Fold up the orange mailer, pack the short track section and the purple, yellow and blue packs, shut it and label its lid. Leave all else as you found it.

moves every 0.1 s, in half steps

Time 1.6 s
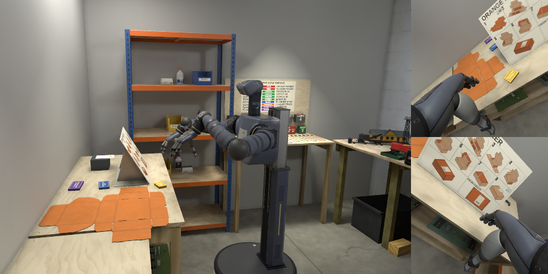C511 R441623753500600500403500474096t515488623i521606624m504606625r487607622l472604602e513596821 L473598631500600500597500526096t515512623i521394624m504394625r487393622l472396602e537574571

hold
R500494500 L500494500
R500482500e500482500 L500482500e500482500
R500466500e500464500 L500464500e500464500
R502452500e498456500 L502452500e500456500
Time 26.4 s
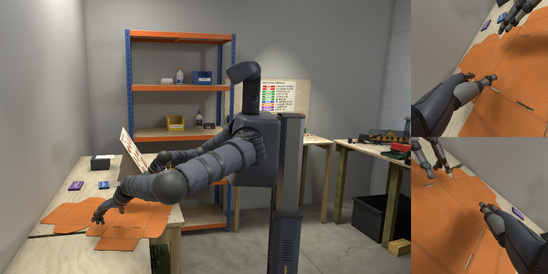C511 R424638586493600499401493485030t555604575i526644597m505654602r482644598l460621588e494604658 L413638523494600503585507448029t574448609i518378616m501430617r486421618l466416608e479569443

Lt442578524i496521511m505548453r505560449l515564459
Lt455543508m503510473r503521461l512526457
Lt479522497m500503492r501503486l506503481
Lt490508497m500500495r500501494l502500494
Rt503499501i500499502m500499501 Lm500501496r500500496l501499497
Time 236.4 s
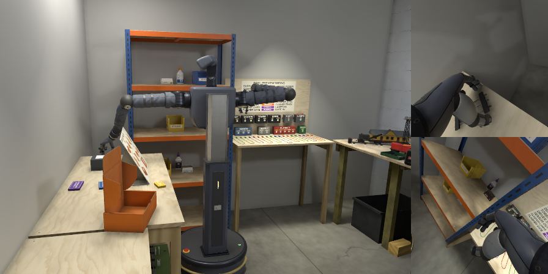C511 R574567867500600500438500578040t515520625i524574625m506575626r490541566l479539560e643526790 L315642803500600500597500475067t515493625i524412626m507412626r490459566l479461560e371540746

L500524498t500498500i500499500m500501500r500501500l501500500
L500512498t500491500i500505500m500505500r500500499l500500499
Lt500505500i500500499m500499501r500500501l500500501
Lt500506500m500499500
Lt499498500i500503500m500505500
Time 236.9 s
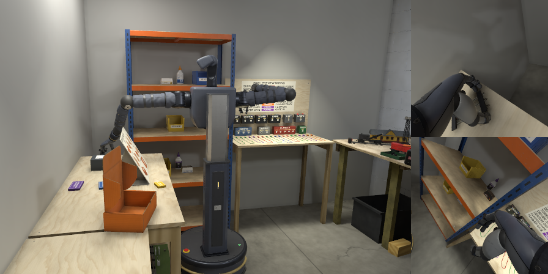C511 R574567867500600500438500578040t515520625i524574625m506575626r490541566l479539560e643526790 L315644803500600501597501476062t515491625i524413625m507415625r490460566l478461559e371541748

Li500506500
Lt500496500
Li500505500m500505500
Lt500496500i500505500m500505500
Li500505500m500505500
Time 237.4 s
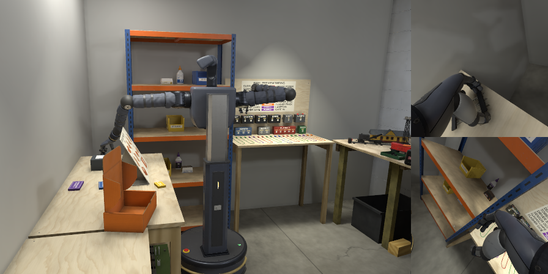C511 R574567867500600500438500578040t515520625i524574625m506575626r490541566l479539560e643526790 L315644803500600501597501475053t515490625i524422625m507421625r490460566l478461560e371541748

Lt500496500i500505500m500505500
Lt500495500i500505500m500505500
Lt500500499i500499500m500505500
Lt500499500i500501500m500501500
Lt500490499i499504499m499503499r500500499l501500499
Lt501481498i499508498m499506498r500500497l501500497
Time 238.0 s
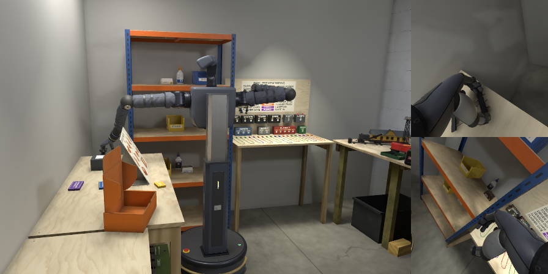C511 R574567867500600500438500578040t515520625i524574625m506575626r490541566l479539560e643526790 L315644803499600501597501475050t515490624i524425625m507424625r490460566l478461559e371541748

Lt501477497i499509498m499509497
Lr500500497
Lt501478497i499507500m500513497r500500497l501500498
Ll501500498
L498504500m501514497r500500497l500500498
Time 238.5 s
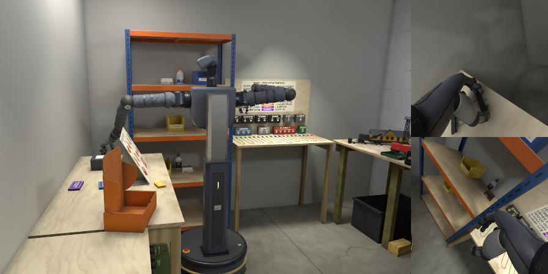C511 R574567867500600500438500578040t515520625i524574625m506575626r490541566l479539560e643526790 L315644803500600501597500475044t515486624i523431625m505424625r490460561l479460556e371541748

L498502500r500500497l500500498
L498492500
L498476500r500499497l500499498
L500454500
L504438498
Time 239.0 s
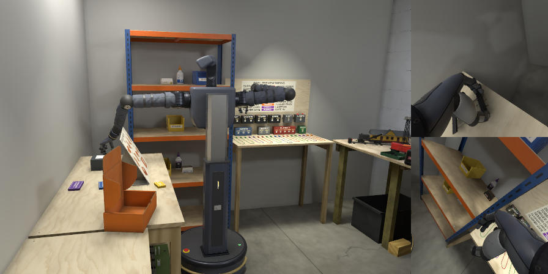C511 R573567867500600500438500578040t515520625i524574625m506575626r490541566l479539560e643526790 L315639803500600500597501476044t516486624i523431625m506424626r490459557l479460553e372539744

L509438493t500479497r500499499l500499499
L513450493
L508474497
L502494500r499499499l500499499
hold
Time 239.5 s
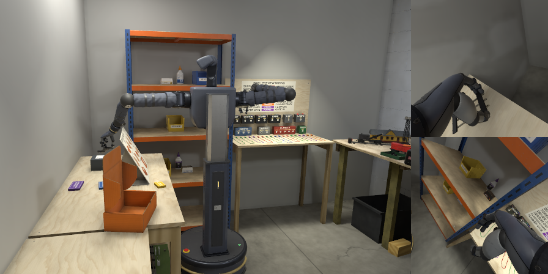C511 R574567867500600500438500578040t515520625i524574625m506575626r490541566l479539560e643526790 L317629802499600501597501475044t515486625i523431625m506424626r490458556l478458551e374537736

hold
hold
L500498498
L502498498
L502500498t499479496r500499500
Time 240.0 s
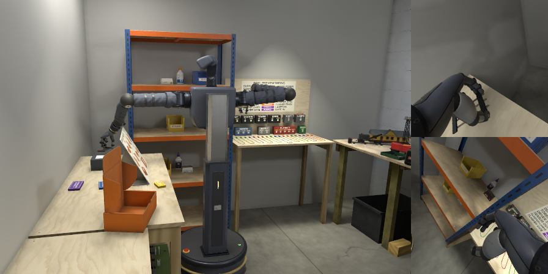C511 R574567867500600500438500578040t515520625i524574625m506575626r490541566l479539560e643526790 L317629802500600501597501475044t515486625i523431625m506424626r490458556l478458551e374537736

hold
hold
L504492498500502500500
L521460492500510500500
L543428488500520500500
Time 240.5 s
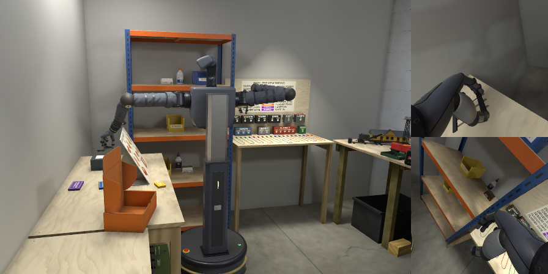C511 R573567867500600500438500578040t515520625i524574625m506575626r490541566l479539560e643526790 L319625801500600500596500472044t514486624i523431625m506424626r490457556l478458551e376536732

L557414489500524500500e538486427
L562416497500524500500
L567420507500524500500
L571426512500524498500
L574430518500524498500
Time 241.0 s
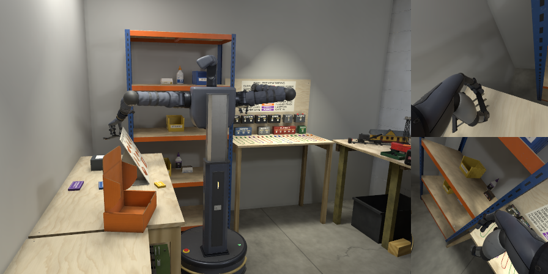C511 R574567867500600500438500578040t515520625i524574625m506575626r490541566l479539560e643526790 L336603801499600501588501452044t514486624i523431625m506424626r490457556l478458551e385531716

L576434522500524498500e520494476
L578436526500524498500
L581438530500524498500
L581444532498524500500
L581446534500524500500t502479496m499515495
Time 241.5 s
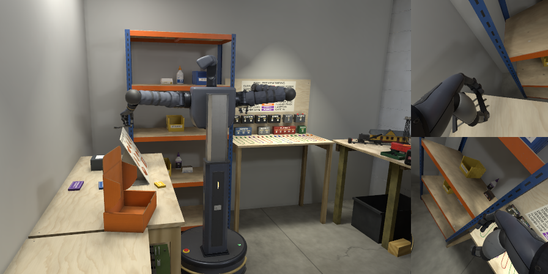C511 R574567867500600500438500578040t515520625i524574625m506575626r490541566l479539560e643526790 L357586808499600500575501433044t514486624i523431625m506424626r490457556l478458551e389529712

L581448538500524498500e491508507
L581450539500524498500e482512522
L583452539500526498500e478508526
L583454539500526498500e473508536
L582454541500524500500e466508549
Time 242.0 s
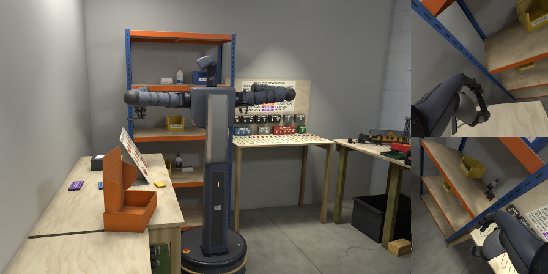C511 R574567867500600500438500578040t515520625i524574625m506575626r490541566l479539560e643526790 L380572818500600501557501418044t515486624i523431625m505424626r490457556l478458551e384531717

L582454543500522500500t499479497i500505499e459512562
L584454543500524498500
L577458538500522498500
L546474522500514500500
L515490509
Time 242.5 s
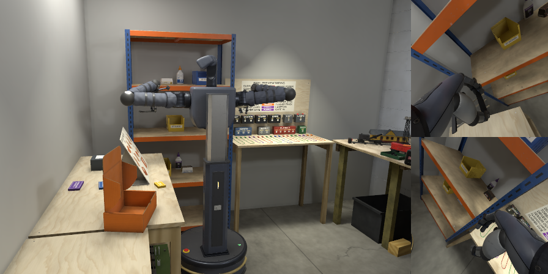C511 R574567867500600500438500578040t515520625i524574625m506575626r490541566l479539560e643526790 L400561828500600501540501408044t515486625i524431625m505424626r490457556l478458551e375533735

hold
hold
hold
hold
L500502502
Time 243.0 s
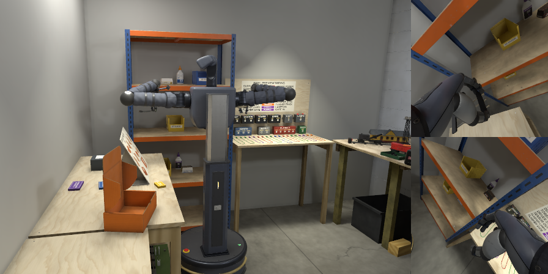C511 R574567867500600500438500578040t515520625i524574625m506575626r490541566l479539560e643526790 L400561828500600501540501408044t515486625i524431625m505424626r490457556l478458551e375534735

hold
L500500500
hold
hold
hold
B497500500
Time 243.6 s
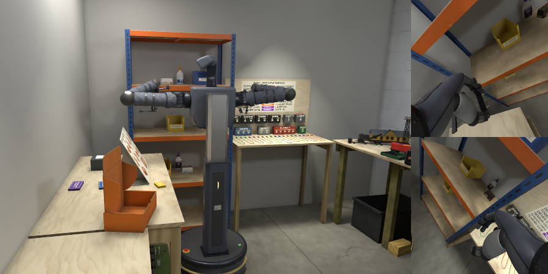C511 R574567867500600500438500578040t515520625i524574625m506575626r490541566l479539560e643526790 L400561828500600501540501408044t515486625i524431625m505424626r490457556l478458551e375534735

B490500500
B483500499
L501498492500500500500 B476500499
B470500499
L502498496 B464500499
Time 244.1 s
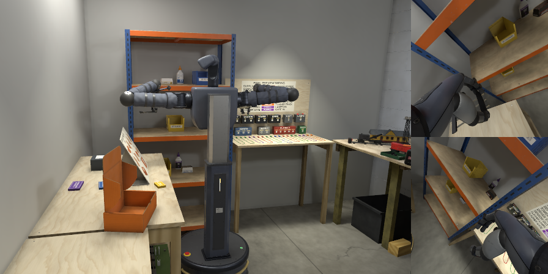C511 R577567855500600500438500579040t515520625i524574625m506575626r490541566l479539560e645526779 L403561817500600500540500408044t515486625i524431625m505424626r490457556l478458551e377534725

B458500499
B452500499
B447500498
B442500498
B438500498
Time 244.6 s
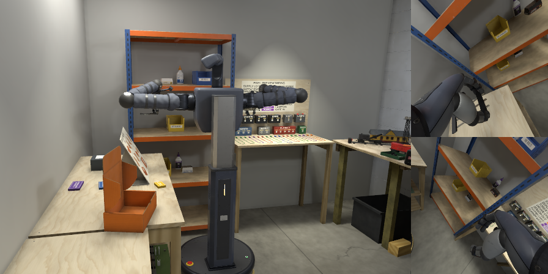C511 R584567827500600500438500579040t515520625i524574625m506575626r490541566l479539560e652526752 L410561790500600500539500408044t515486625i524431625m505424626r490457556l478458551e383534700

B436500498
B433500498
B430500498
B429500498
Lt499479496m501515495 B429500498
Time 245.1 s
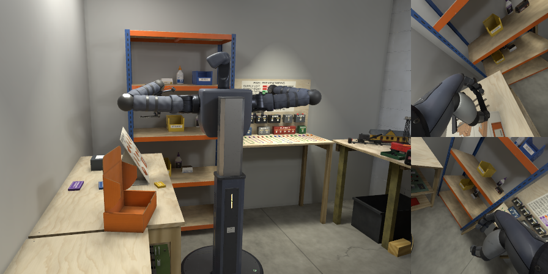C511 R593567789500600500439500579040t515520625i524574625m506575626r490541566l479539560e660526715 L419561753500600501539500408044t515486625i524431625m505424626r490457556l478458551e392534664

B429500498
B429500498
B430500498
B432500498
B435500498
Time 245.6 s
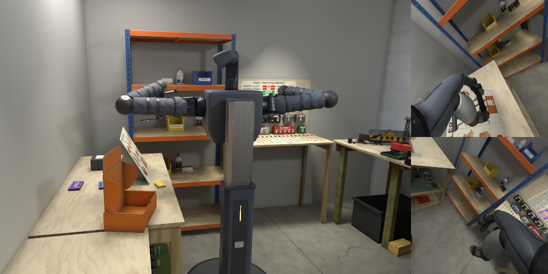C511 R603567751500600500440500580040t515520625i524574625m506575626r490541566l479539560e669526676 L428561716500600501538501408044t514486624i524431625m507424626r490457556l478458551e400534627

B439500498
B443500498
B447500498
B452500498
B457500499
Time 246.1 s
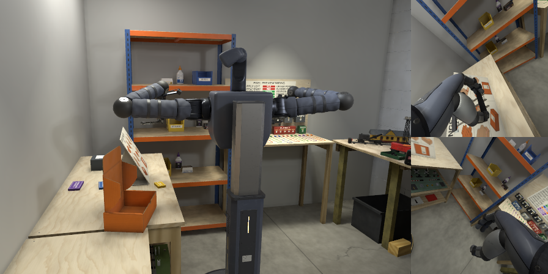C511 R610567722500600501440499580040t515520625i524574625m506575626r490541566l479539560e676526645 L435561688500600501537501407044t514486624i524431625m507424626r490457556l478458551e406534598

B463500499
Lt501479496 B469500499
B476500499
B483500500
B490500500
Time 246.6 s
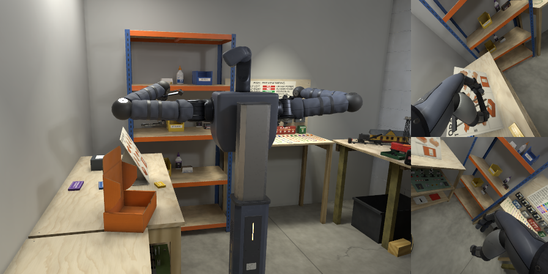C511 R613567708500600501440499580040t515520625i524574625m506575626r490541566l479539560e679526629 L438561675500600501537501407044t514486624i524431625m507424626r490457556l478458551e410534584

B496500501
B499500504
Lt502479497i498505499 B500500510
B500500516
B500500522
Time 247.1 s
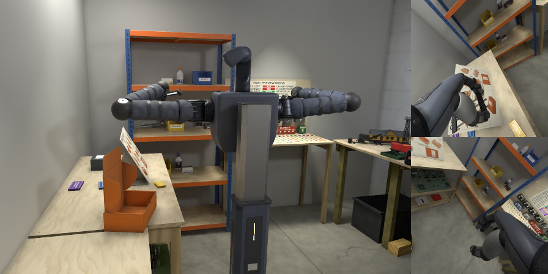C511 R610567710500600500438500578040t515520625i524574625m506575626r490541566l479539560e679526632 L436561671500600500540500408044t515486624i523431625m507424625r490457556l478458551e410534579

B500500528
R498500500 L498500498 B501500533
B501500538
B500500544
B500500549
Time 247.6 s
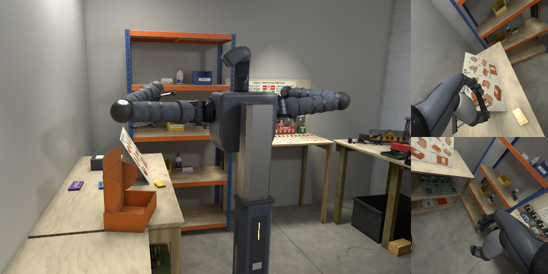C511 R593567718500600500427500568040t515520625i524574625m506575626r490541566l479539560e674526649 L427561655500600500553500415044t515486624i523431625m507424625r490457556l478458551e415534561

B500500553
B500500558
B500500563
R498500502 B500500566
L500500498 B500500569
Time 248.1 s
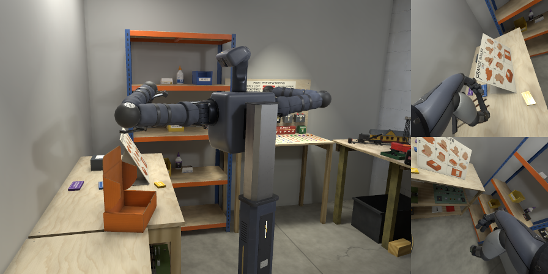C511 R565567726500600500413500549040t515520625i524574625m506575626r490541566l479539560e661526677 L419561625500600501571500430044t515486624i523431625m507424625r490457556l478458551e429533532

B500500573
L501498498 B500500576
B500500578
B500500580
L500500500500498500500 B500500582
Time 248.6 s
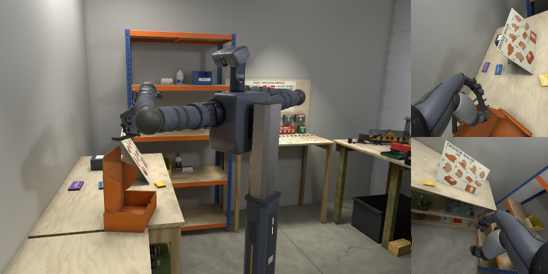C511 R529567726500600500402500522040t515520625i524574625m506575626r490541566l479539560e635526707 L419561587500600501589500454044t515486624i523431625m507424625r490457556l478458551e455533501

B500500584
B500500585
B500500585
B500500584
B500500584
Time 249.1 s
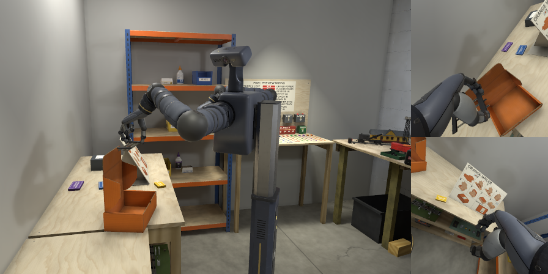C511 R491567714500600500401500490040t515520625i524574625m506575626r490541566l479539560e597526730 L431561547500600501599500485044t515486624i523431625m507424625r490457556l478458551e492533477

B500500583
B500500582
B500500580
B500500578
B501500575
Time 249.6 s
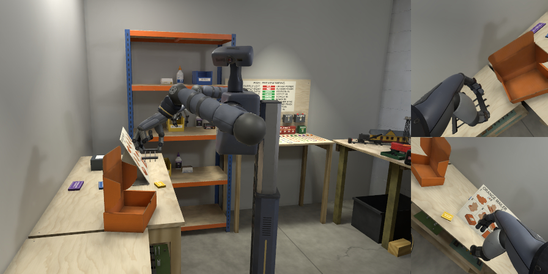C511 R460567692500600500408500460040t515520625i524574625m506575626r490541566l479539560e556526740 L454561515499600500599500516044t515486624i523431625m507424625r490457556l478458551e534533467

B501500572
B500500569
Lt500479497i500505499 B500500565
B500500561
B500500556
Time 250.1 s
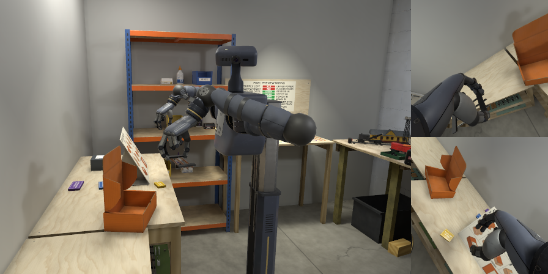C511 R441567668500600500421500438040t515520625i524574625m506575626r490541566l479539560e521526738 L479561494499600500592500540044t515486625i524431625m507424625r490457556l478458551e570533468

B500500552
R500500502 B500500547
L498500502 B500500542
B500500536
B500500530
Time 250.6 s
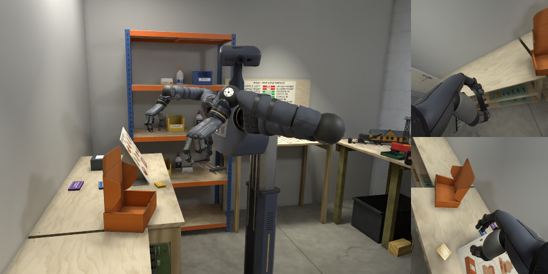C511 R432567650500600500432500426040t515520625i524574625m506575626r490541566l479539560e499526731 L498561485499600500584500555044t515486625i524431625m507424625r490457556l478458551e592533474

B500500525
L500500500500502500500 B500500519
R502500502 L498500500 B500500513
B500500507
hold
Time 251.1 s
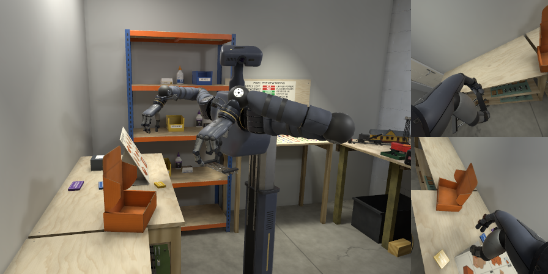C511 R430567644500600500437500423040t515520625i524574625m506575626r490541566l479539560e491526728 L504561483499600500581501558044t515486625i524431625m507424625r490457556l478458551e601533478

L500498502
hold
hold
hold
E495500
E478499
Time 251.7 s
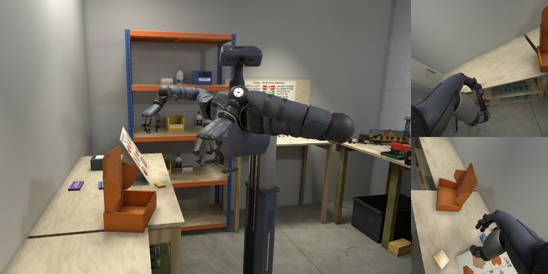C511 R430567644500600500437500423040t515520625i524574625m506575626r490541566l479539560e491526728 L504561483499600500581500558044t515486625i524431625m507424625r490457556l478458551e601534478

E451499
E420499
E391499
E367498
E350498
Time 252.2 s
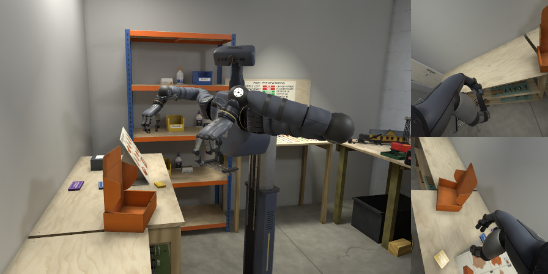C511 R430567644500600500437500423040t515520625i524574625m506575626r490541566l479539560e491526728 L504561483499600500581500558044t515486625i524431625m507424625r490457556l478458551e601534478

E342498
E342498
E351498
E368498
E393499
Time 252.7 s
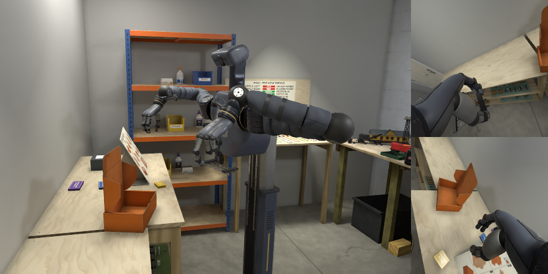C511 R430567644500600500437500423040t515520625i524574625m506575626r490541566l479539560e491526728 L504561483499600500581500558044t515486625i524431625m507424625r490457556l478458551e601534478

E424499
E456500
hold
hold
hold
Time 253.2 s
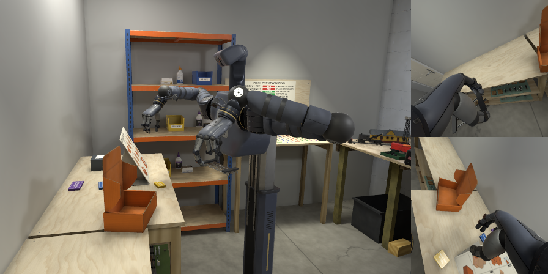C511 R430567644500600500437500423040t515520625i524574625m506575626r490541566l479539560e491526728 L504561483499600500581500558044t515486625i524431625m507424625r490457556l478458551e601534478

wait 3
R500502500 L500502500
R500512500e500512500 L500510500e500512500
R500528500e500528500 L500526500e500528500
R500540500e500542500 L500542500e500542500
R500548500e502544500 L500550500e502546500
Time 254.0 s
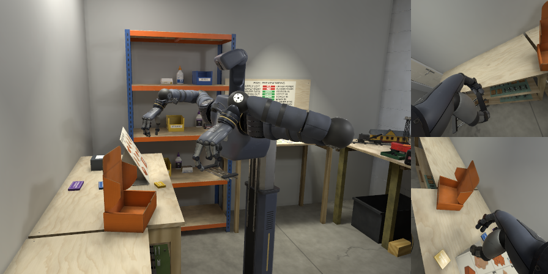C511 R430573644500600500437500423040t515520625i524574625m506575626r490541566l479539560e491531728 L504567483499600500581500558044t515486625i524431625m507424625r490457556l478458551e601539478

R500552500e502544500 L500550500e502546502
R500546500e500546500 L500546500e500544500
R500534500e498546500 L500534500e496544497
R500518500e500528500 L500516500e497526495
L500504500e498510498
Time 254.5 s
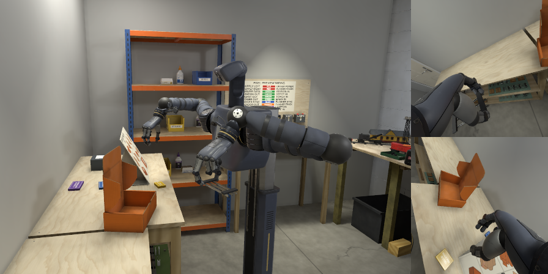C511 R430584644500600500437500423040t515520625i524574625m506575626r490541566l479539560e491543728 L504577483499600500581500558044t515486625i524431625m507424625r490457556l478458551e601550478

Le500500500
R502500500
hold
hold
L469516517500502500500
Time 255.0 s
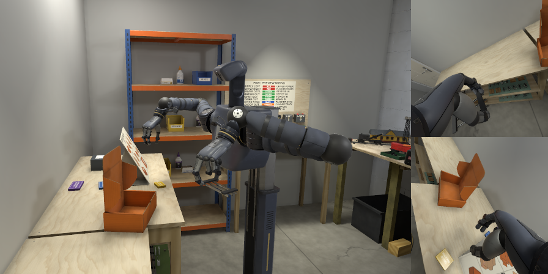C511 R430583644500600500437500423040t515520625i524574625m506575626r490541566l479539560e491542728 L504577483499600500581501558044t515486625i524431625m507424625r490457556l478458551e601550478

L425540539500506500500
L404554560500516500500
L404556572500524500500
L412554575500528500500
R502500500 L414552572498530500500
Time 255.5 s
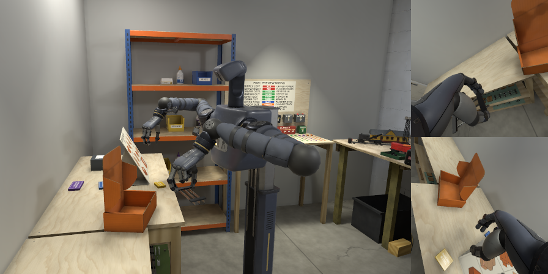C511 R430583644500600500437500423040t515520625i524574625m506575626r490541566l479539560e491542728 L481591499500600501590500544044t515486625i524431625m507424625r490457556l478458551e571556465

L410552569498530500500e382536488
R500500500 L407552569500530502500
L404550570500532502500
L408550573500532500500
L411548577500530500500
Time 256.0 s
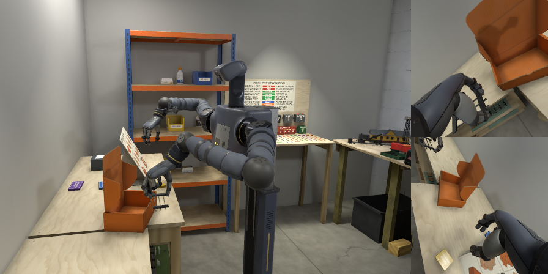C511 R430583644500600500437500423040t515520625i524574625m506575626r490541566l479539560e491542728 L456605518501600500599499516044t515486625i524431625m507424625r490457556l478458551e538567467

L415544582500530502500e402528533
L425534592500530502500
L436522603500530502500
L443518611500526502500
L448518613500522502500
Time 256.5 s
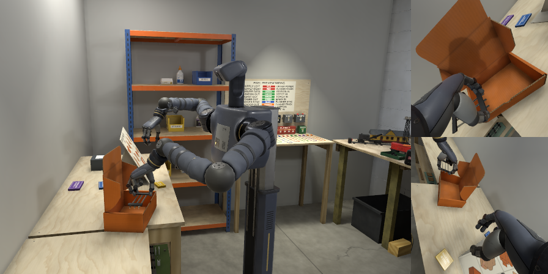C511 R430583644500600500437500423040t515520625i524574625m506575626r490541566l479539560e491542728 L436614545501600500599499489044t515486625i524431625m507424625r490457556l478458551e511574480

L448524611500514502500e416516572
L445532607e421516581
L460524573
L483510530502500500500
hold
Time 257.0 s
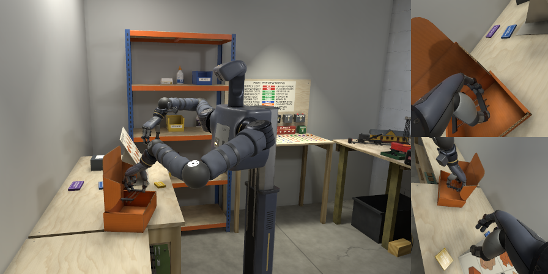C511 R430584645500600500437500423040t515520625i524574625m506575626r490541566l479539560e491542728 L425620568501600500598499482044t515486625i524431625m507424625r490457556l478458551e495578496

hold
hold
hold
L498540500
L500580500
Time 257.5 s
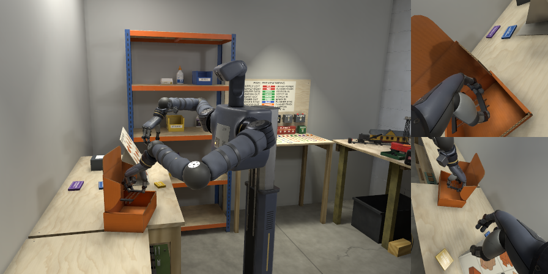C511 R430583644500600500437500423040t515520625i524574625m506575626r490541566l479539560e491542728 L425623568500600500598500482044t515486625i524431625m507424625r490457556l478458551e495580496

L500596498
L498590498498500502500e513540510
L500564500e507526509
L502536502e505516505
L500516500
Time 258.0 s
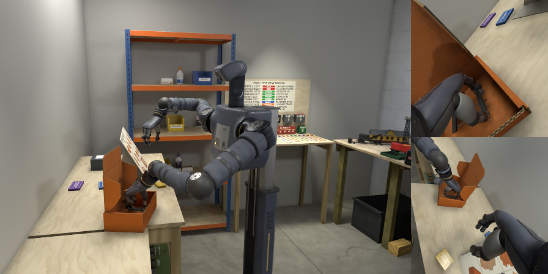C511 R430583644500600500437500423040t515520625i524574625m506575626r490541566l479539560e491542728 L425643567500600499598500482044t515486625i524431625m507424625r490457556l478458551e498589498

L500508500t500484498i499503499m500512496
L500504500t500494500i500501500m500504499
R500500500 Lt500501500i500499500m500499500
Lt500502500i500498500m500498500
Lt500503500i500496500m500497500
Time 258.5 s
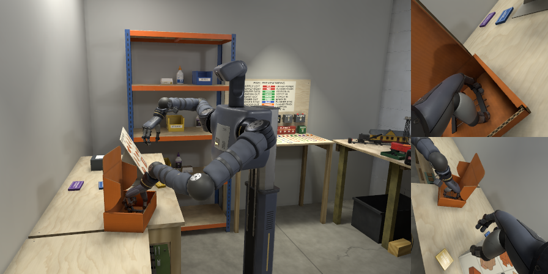C511 R430583644500600500437500423040t515520625i524574625m506575626r490541566l479539560e491542728 L425644568500600499598500482047t515488625i524430625m507422625r490457556l478458551e498590499

Lt500504500i500495500m500496500
Lt500510500i500482500m500489500r500502504l501502503
Lt501511499i500486500m500488500r500501503l500501503
Lt501509499m500489500r500502507l500501504
Lt500501500r500500504l500501502
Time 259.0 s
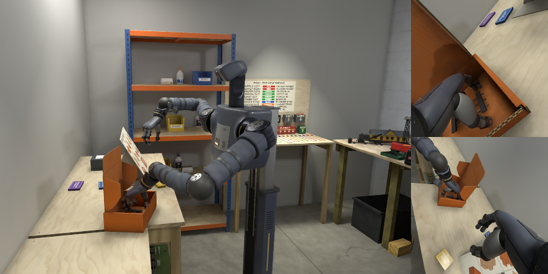C511 R430583644500600500437500423040t515520625i524574625m506575626r490541566l479539560e491542728 L425644568500600499598500482072t515499624i524413625m507411625r490459561l478459554e498590499

Lt500496500r500500504l501503504
Lt500495500m499497500r500500502l501502503
Lt500496500m499498500r500500502l501501503
Lm500501500r500501503l500499502
Lt500493500i499503500m500504500r500501501
R492506497t500497500i500503500m500503500 L500498498t500486500i499506500m500507500r500500498l500499498
